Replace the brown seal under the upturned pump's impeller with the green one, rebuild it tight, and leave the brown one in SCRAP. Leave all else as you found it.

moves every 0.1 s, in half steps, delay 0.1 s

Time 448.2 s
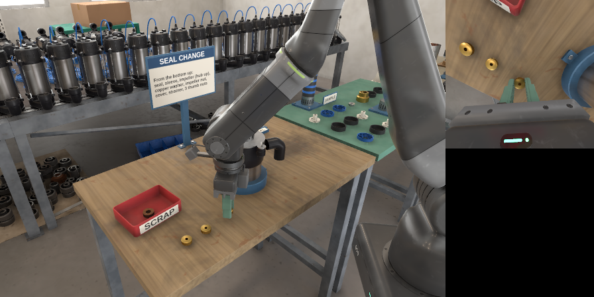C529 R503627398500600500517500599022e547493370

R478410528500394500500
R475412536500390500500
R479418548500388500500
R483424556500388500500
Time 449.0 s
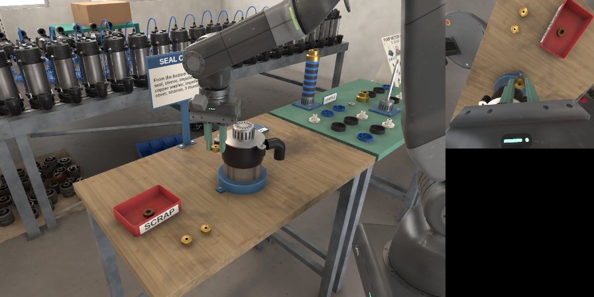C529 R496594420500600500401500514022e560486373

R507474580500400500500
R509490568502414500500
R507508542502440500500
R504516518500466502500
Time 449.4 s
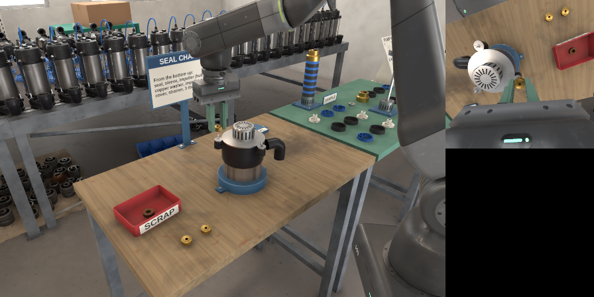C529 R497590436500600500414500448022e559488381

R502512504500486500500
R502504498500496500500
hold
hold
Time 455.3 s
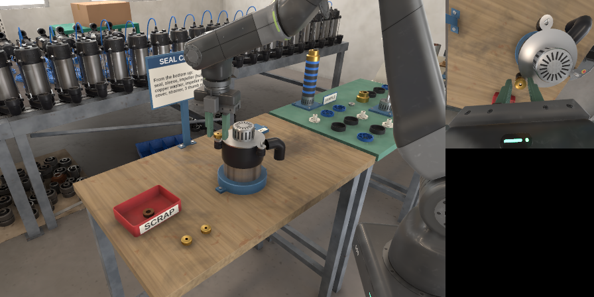C529 R497597437500600500595500468033e556490383

R502498498500386500500
R502498498500386500500
R502498498500386500500
R502498498500386500500
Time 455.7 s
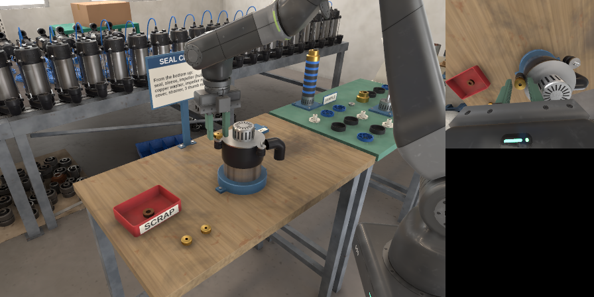C529 R497596437500600500587500550033e556490383

R502498498500386500500
R502498498500386500500
R502498498502386500500
R502498498502386500500
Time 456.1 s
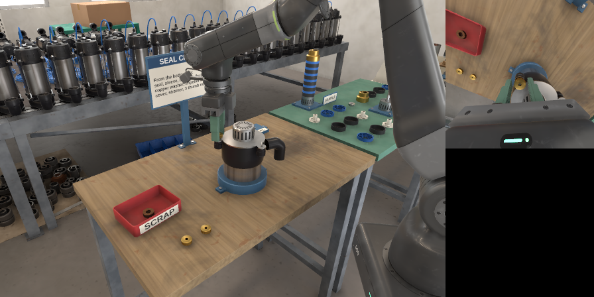C529 R497596437500600499520500598033e556491383

R502498498500384500500
R502498498500384500500
R502498498500386500500
R502498498500386500500
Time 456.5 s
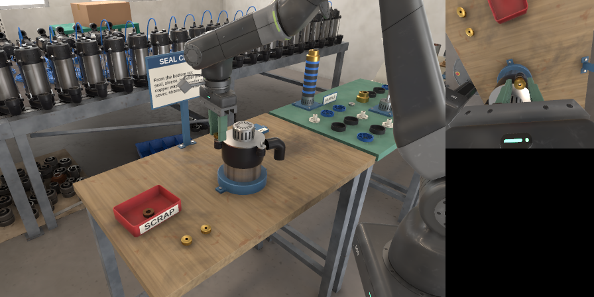C529 R497596437500600500440500580033e556490383

R502498498500386500500
R502498498500386500500
R502498498500386500500
R502498500500386502500
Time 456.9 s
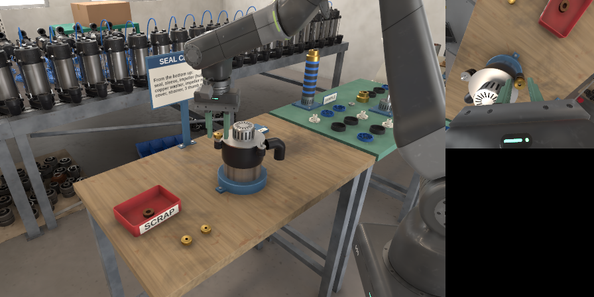C529 R497596437501600500400501508033e556490383

R502498498500394502500
R502498498500432500500
hold
hold
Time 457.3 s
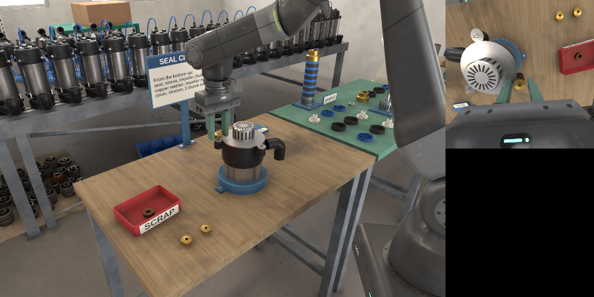C529 R497596437500600500419500441033e556490383

hold
R502498498500500500467
hold
hold
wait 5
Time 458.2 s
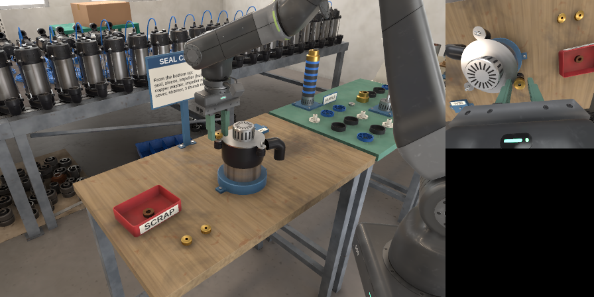C529 R497596437501600500420500440033e556490383

hold
hold
R500500498500526502500
R500500498502570502500
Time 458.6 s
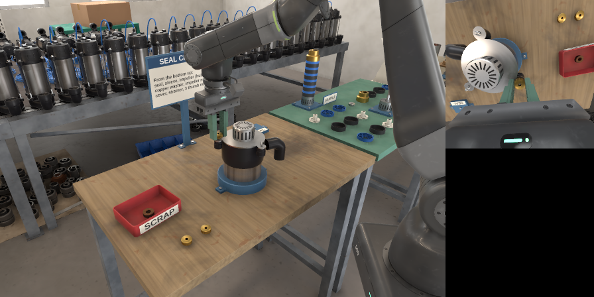C529 R497596437500600500419500441022e556490383

R500500498502602500500
R500500498500612500500
R500500498500614500500
R502500498500614500500
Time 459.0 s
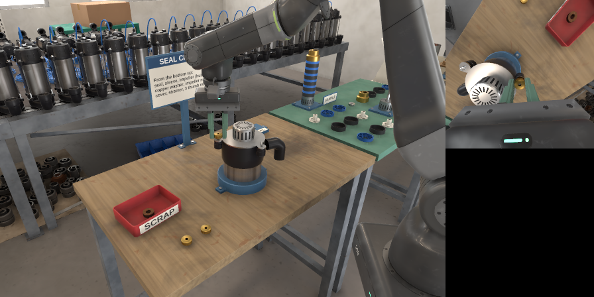C529 R497596437500600500401500511022e556490383

R502500498500614500500
R502500498500616500500
R502500498500616500500
R502500498500614500500
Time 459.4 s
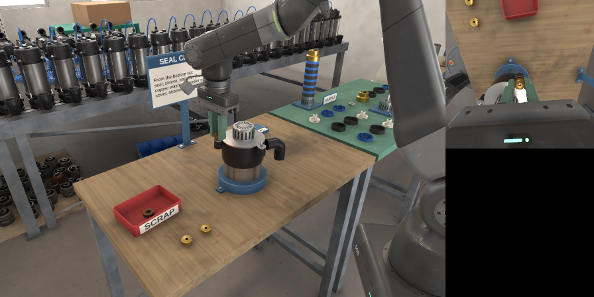C529 R497596437500600500443500582022e556490383

R502500498500614500500
R502500498500614500500
R502500498500614500500
R502500496500614500500
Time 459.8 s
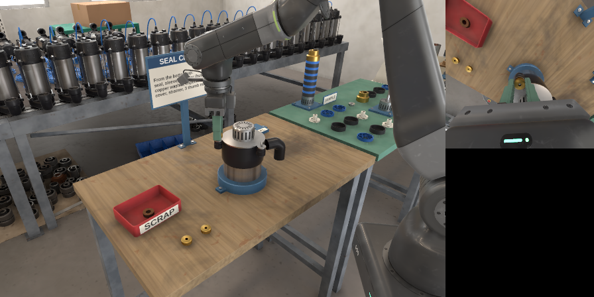C529 R497596437500600500523500597022e556490383

R502500496500614500500
R502500496500614500500
R502500496500614500500
R502500496500614500500
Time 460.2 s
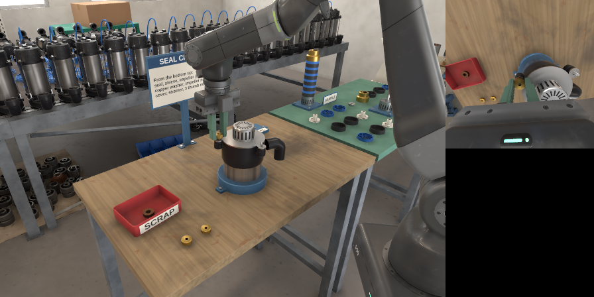C529 R497596437500600500588500547022e556490383

R502500496500614500500
R502500496500616500500
R502500496500616500500
R500500496500614500500
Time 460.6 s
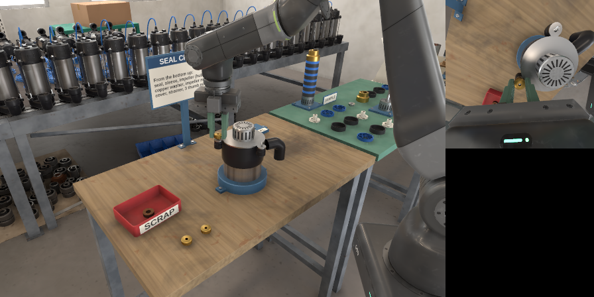C529 R497596437500600500594500465022e556490383

R500500496500614500500
R500500496500614500500
R500500496500614500500
R500500496500614500500
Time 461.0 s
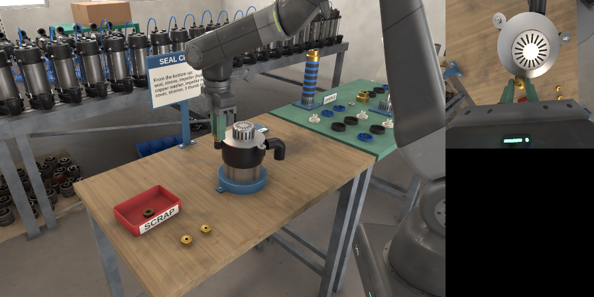C529 R497596437500600500536500407022e556490383

R500500496500590500500
R500500498500544500500
hold
hold
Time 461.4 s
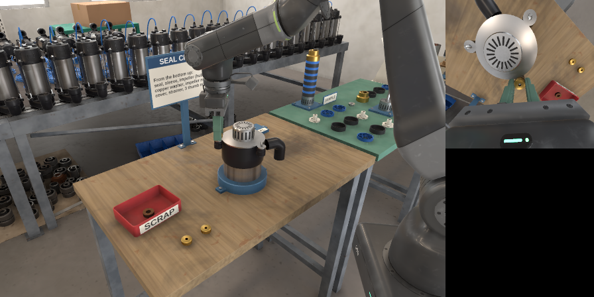C529 R497597437500600500486500401022e556490383

R500500498500500500511
hold
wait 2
R500498498500492500500
R502496498500452500500
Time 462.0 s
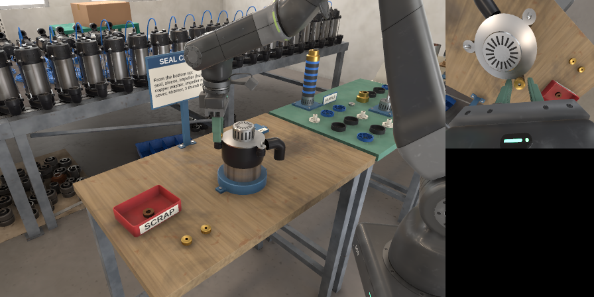C529 R497597437500600500486500401033e556491383

R502498498500410500500
R502498498500390502500
R502498498500386502500
R502498498500386500500
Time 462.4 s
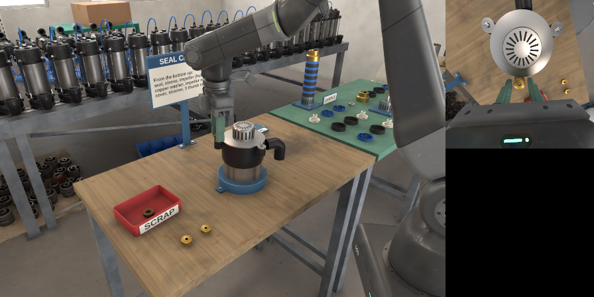C529 R497597437500600500539500408033e556491383

R502498498500386500500
R502498498500386500500
R502498500500386500500
R502498498500386500500
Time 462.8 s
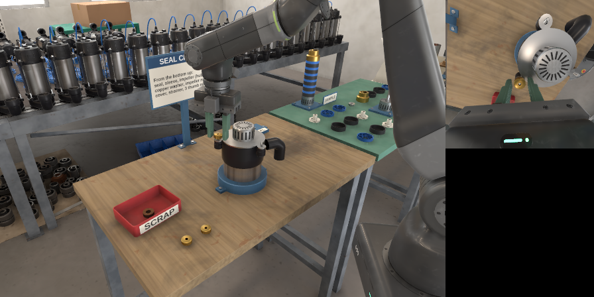C529 R497597437500600500595500468033e556490383

R502498498500386500500
R502498498500386500500
R502498498500386500500
R500498498500386500500
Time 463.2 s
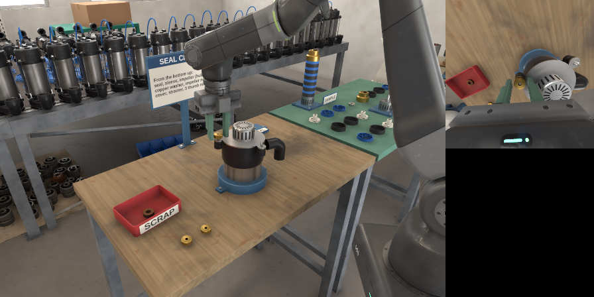C529 R497597437500600500587500550033e556491383

R500498498500386500500
R502500500500386502500
R502500500500386502500
R502498498502386500500
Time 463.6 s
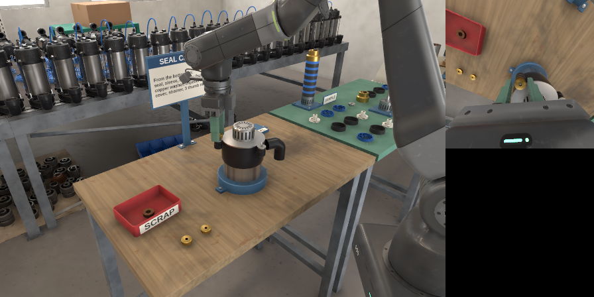C529 R497597437500600500520500598033e556491383

R502498498502384500500
R502498498500384500500
R502498498500386500500
R502498498500386500500
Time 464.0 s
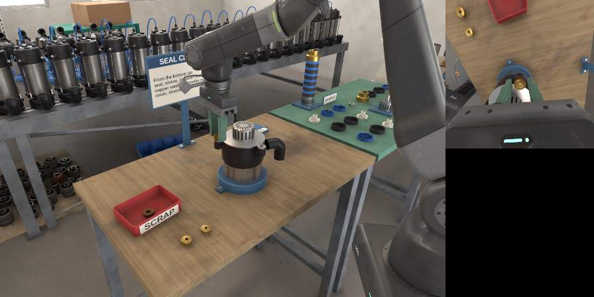C529 R497597437500600500440500580033e556491383

R502498498500386500500
R502498498500386500500
R502498498500386500500
R502498498500386500500
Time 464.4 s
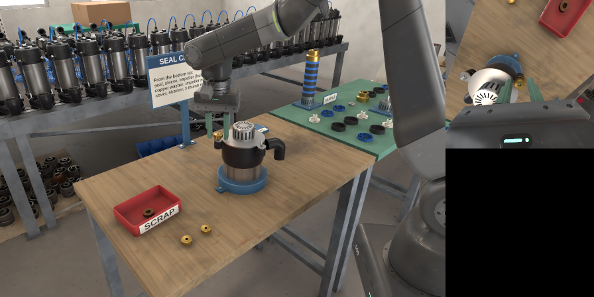C529 R497597437500600500400500508033e556491383

R502498498500394502500
R502498498500432502500
hold
hold
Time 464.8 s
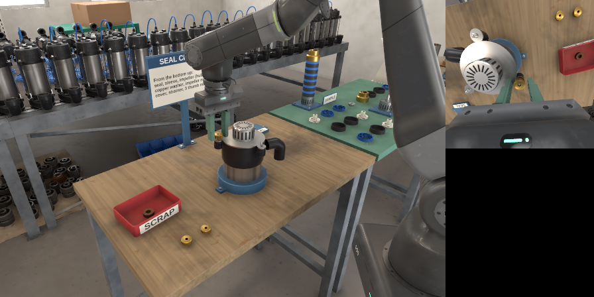C529 R497597437500600500419500441033e556490383

hold
R502498498500500500467
hold
hold
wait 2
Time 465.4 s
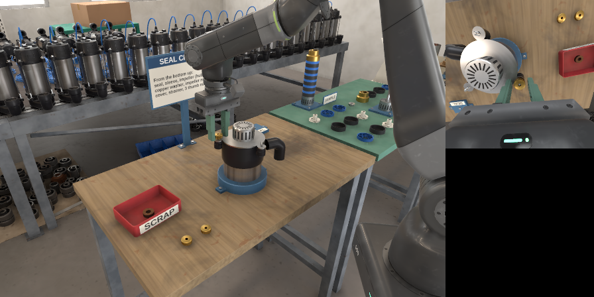C529 R497597437500600500420500440027e556490383

R500498498
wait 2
R500498498502526500500
R500498498500570500500
R500498498500602500500
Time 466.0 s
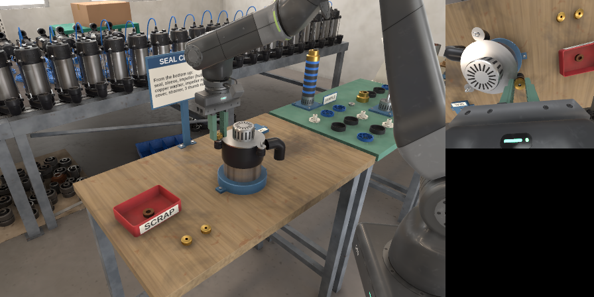C529 R497597437500600500416500446022e556490383

R500498500500614500500
R500498500500616500500
R502498498500614500500
R502498498500614500500
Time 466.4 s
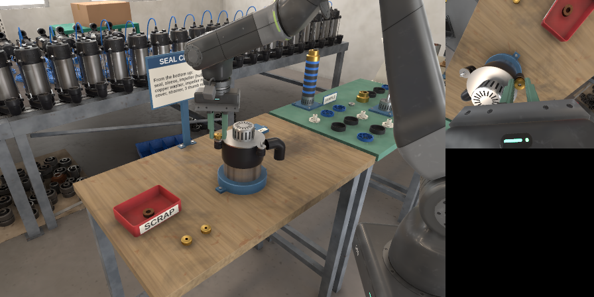C529 R497597437500600500402500522022e556490383

R502498498500614500500
R502498498500614500500
R502498498500614500500
R502498498500616500500
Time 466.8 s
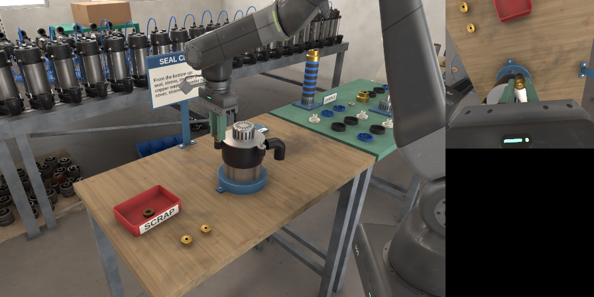C529 R497597437500600500451500587022e556490383

R502498498500616500500
R502498498500614500500
R502498498500614500500
R502498496500614500500
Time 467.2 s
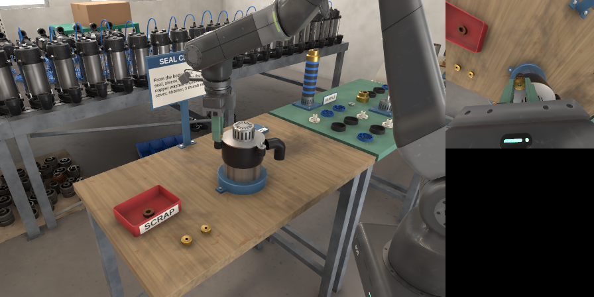C529 R497597437500600500533500594022e556490383

R502498496500614500500
R502498496500614500500
R502498496500614500500
R502498496500614500500
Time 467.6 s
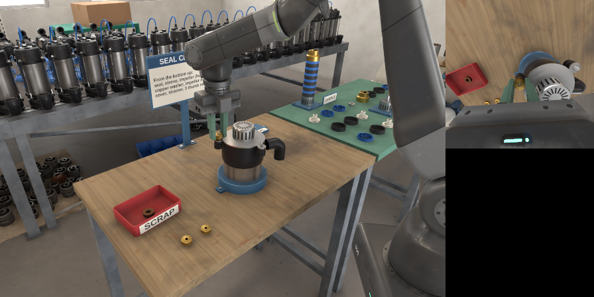C529 R497597437500600500593500538022e556490383

R502498496500614500500
R502498496500614500500
R500498496500614500500
R500498496500616500500
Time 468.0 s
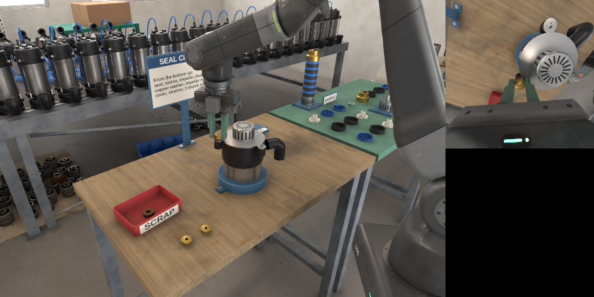C529 R497597437500600500590500456022e556491383

R500498496500616500500
R500498496500614500500
R500498496500614500500
R500498496500588500500
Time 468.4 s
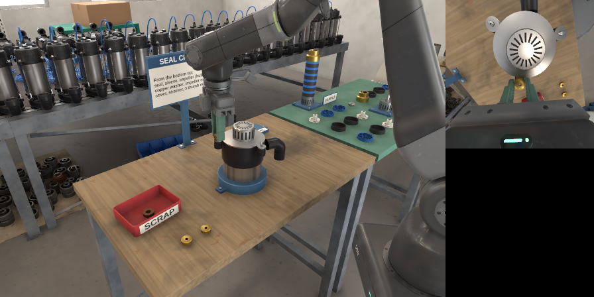C529 R497597437500600500526500403022e556491383

R500498496500544500500
hold
hold
R500498498500500500511
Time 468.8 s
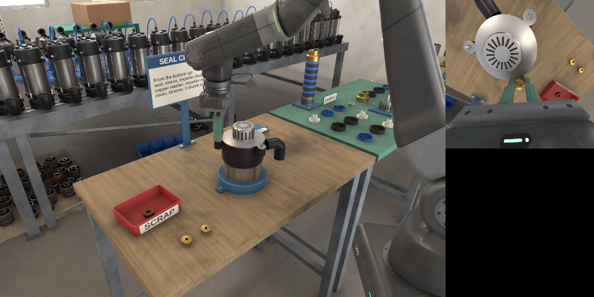C529 R498597437500600500486500401022e556490383

hold
hold
hold
R500500498500490500500
R500498498500452500500
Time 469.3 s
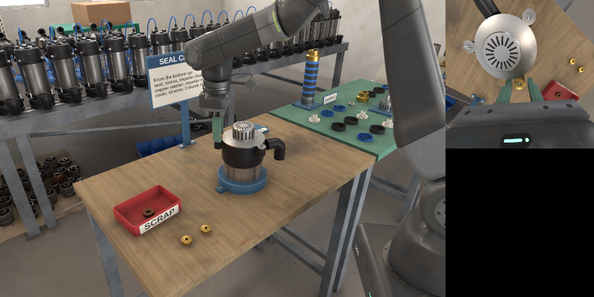C529 R497597437500600500485500401033e556491383

R502498498500410500500
R502498498500390502500
R502498498500386502500
R502498498500386500500
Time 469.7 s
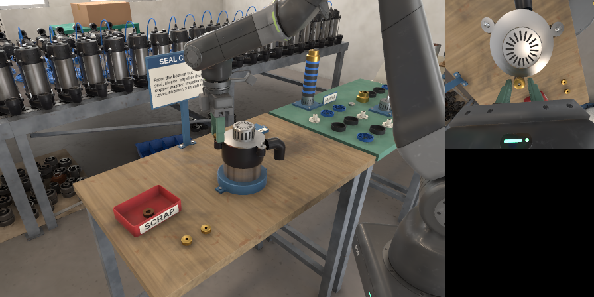C529 R497597437500600500539500408033e556491383

R502498498500386500500
R502498498500386500500
R502498500500386500500
R502498498500386500500
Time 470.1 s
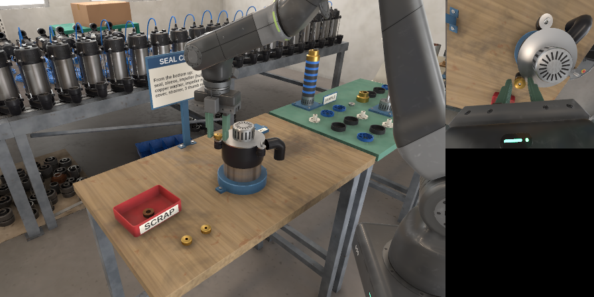C529 R497597437500600500595500468033e556491383

R502498498500386500500
R502498498500386500500
R502498498500386500500
R502500498500386500500
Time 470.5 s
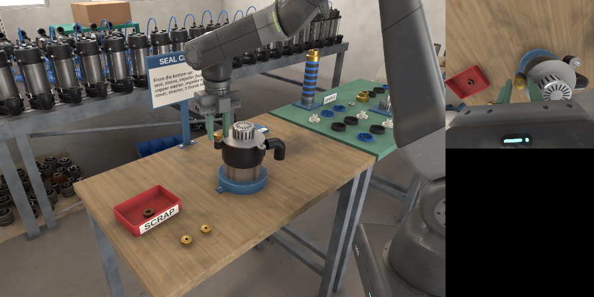C529 R497597437500600500587500550033e556491383

R502498498500386500500
R502498498500386500500
R502498498500386502500
R502498500500386502500
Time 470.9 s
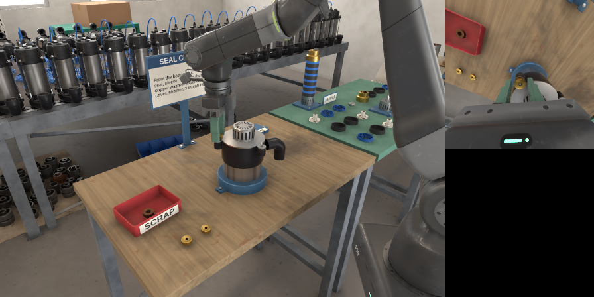C529 R497597437500600500520500598033e556491383

R502498500502386500500
R500498498502384500500
R500498496500384500500
R502498498500386500500
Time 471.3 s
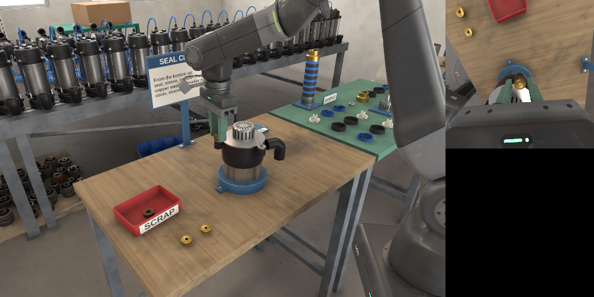C529 R497597437500600500440500580033e556490383

R502500500500386500500
R502498500500386500500
R502498498500386500500
R502498498500386500500
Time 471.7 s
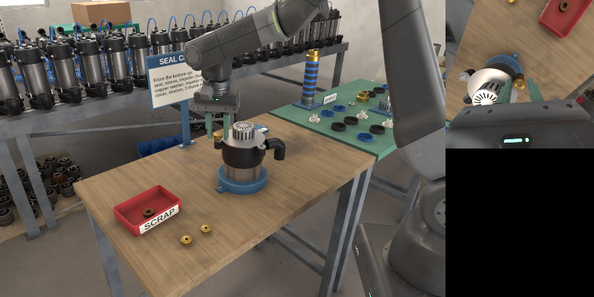C529 R497597437500600500400500508033e556491384

R502498498500394500500
R502498498500434502500
R502498498500476502500
R502498498500496500500
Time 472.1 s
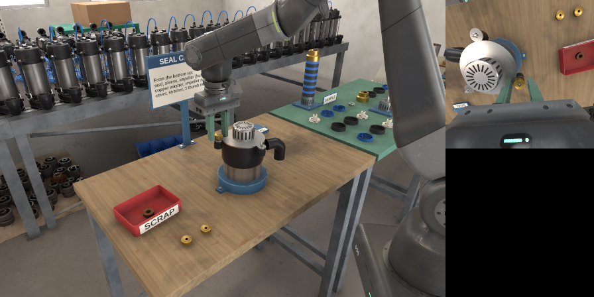C529 R497597437500600500419500442033e556491383

hold
R502498498500500500467
hold
hold
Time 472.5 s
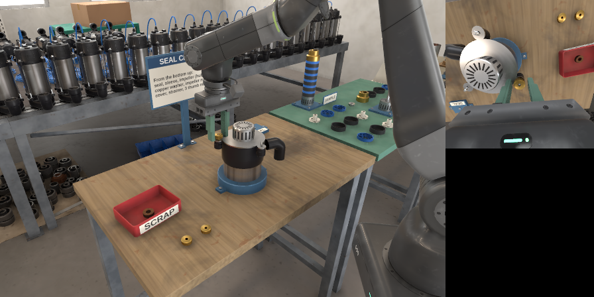C529 R497597437500600500420500440033e556491383

hold
hold
hold
R500498498502508500500
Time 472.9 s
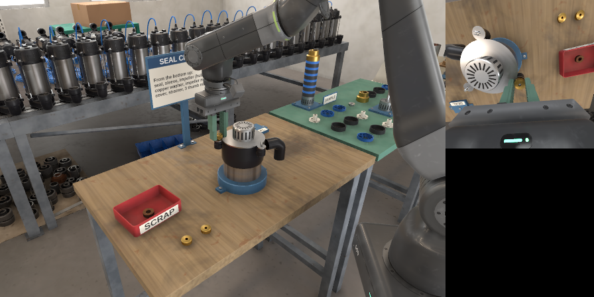C529 R497597437500600500420500440022e556491383

R500498498500548500500
R500498498500590500500
R500498498500610500500
R500498498500614500500
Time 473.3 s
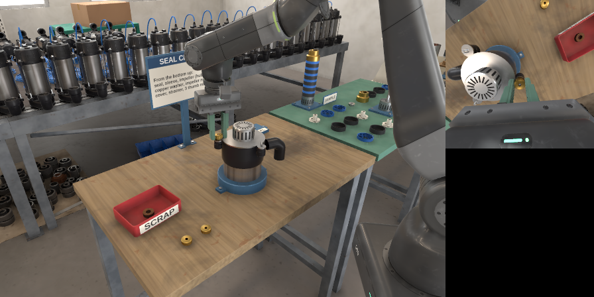C529 R497597437500600500402500480022e556491383

R502498498500614500500
R502498498500614500500
R502498498500614500500
R502498498500614500500
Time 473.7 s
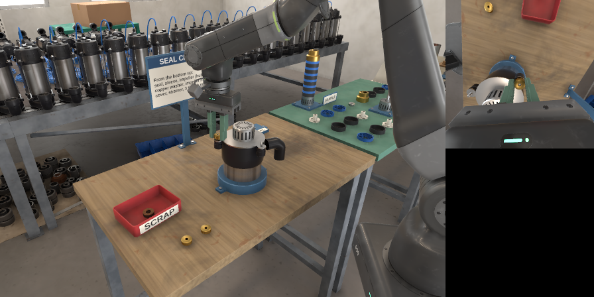C529 R497597437500600500420500560022e556491383

R502498498500614500500
R502498498500614500500
R502498498500614500500
R502498498500614500500
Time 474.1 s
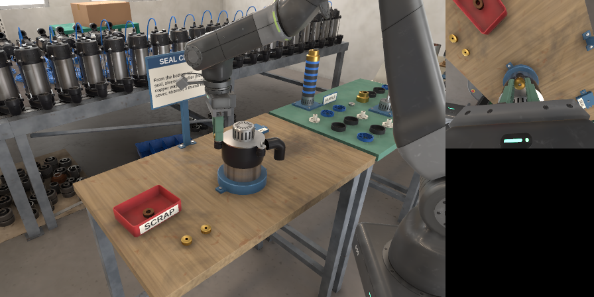C529 R497597437500600500491500600022e556491383

R502498496500614500500
R502498496500616500500
R502498496500616500500
R502498496500614500500
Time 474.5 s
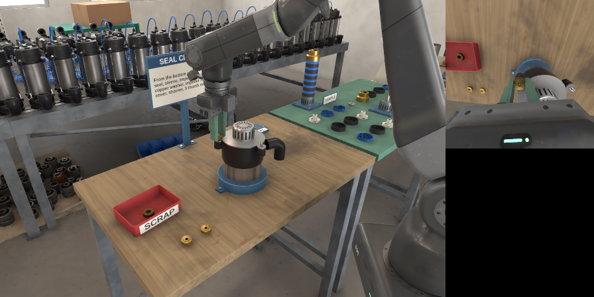C529 R497597437500600500569500572022e556490383

R502498496500614500500
R502498496500614500500
R502498496500614500500
R502498496500614500500
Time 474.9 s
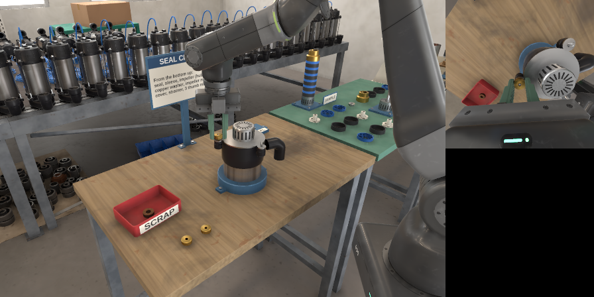C529 R497597437500600500600500496022e556490383

R500498496500614500500
R500498496500614500500
R500498496500614500500
R500498496500614500500
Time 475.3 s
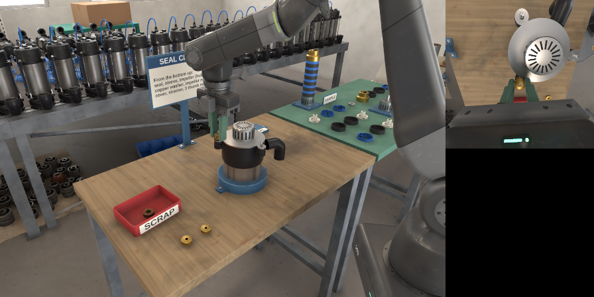C529 R497597437500600500564500423022e556491383

R500498496500614502500
R500498496500608502500
R500498498500568500500
R500498498500526500500
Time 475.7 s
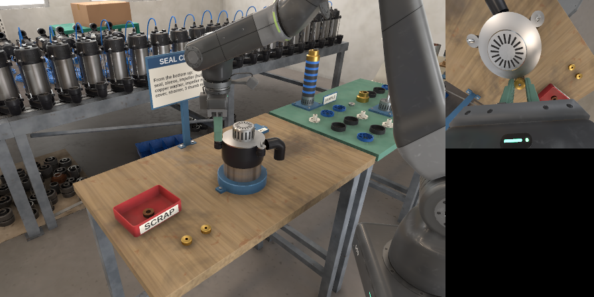C529 R497597437500600500490500400022e556491383

hold
hold
R500498498500498502511
hold
hold
